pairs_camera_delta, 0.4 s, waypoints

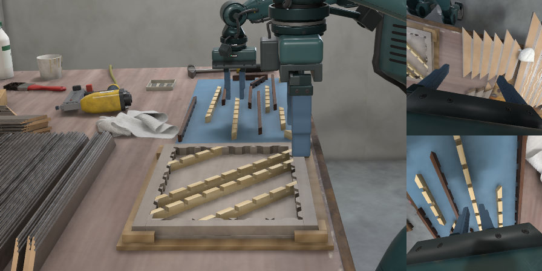R 83 -107 1760, 4 95 31, -100 1 9, 23. L 116 -7 828, 4 95 31, -8 31 -95, 110. Base. Camera 516, -4 -95 -30

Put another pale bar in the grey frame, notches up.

R: position x=+3 y=+52 z=+14 rotation rx=-0.7 ry=-0.3 rz=-0.6 | base forward=+0 left=+0 turn_left=+0.0
